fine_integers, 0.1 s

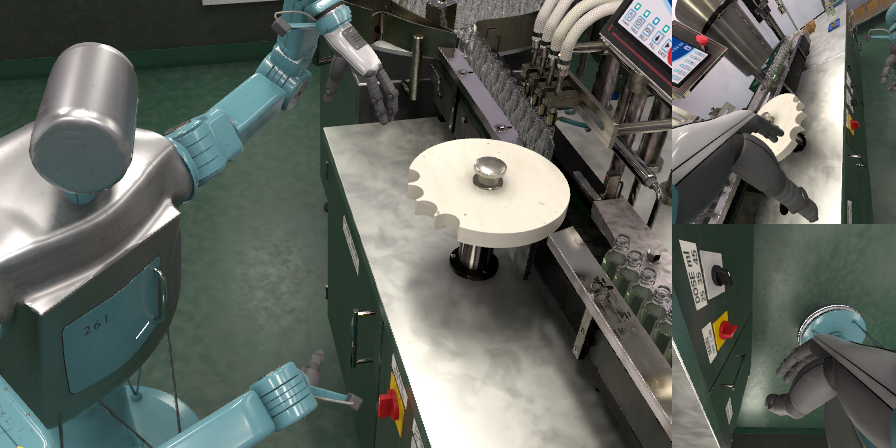R 471 126 789, -29 94 -21, -24 -28 -93, 30, tips 15 24 124, 21 69 125, 4 69 125. L 325 466 1045, 0 0 -100, -100 0 0, 96, tips 15 12 123, 21 -106 124, 4 -106 125. Camera 915 -480 1690, -43 65 -63, 83 56 1
47134,12631,78893,-18034,161,4378,3017,1516,2397,12439,2106,6884,12531,419,6945,12531,32484,46566,104548,22219,-22209,17,9600,1512,1197,12310,2122,-10565,12424,412,-10619,12530

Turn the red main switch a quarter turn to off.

47135,13862,75338,-16213,3192,4678,3100,1516,2304,12449,2103,6891,12562,419,6948,12538,32470,46539,104550,22221,-22214,7,9600,1512,1197,12310,2122,-10565,12425,412,-10618,12530
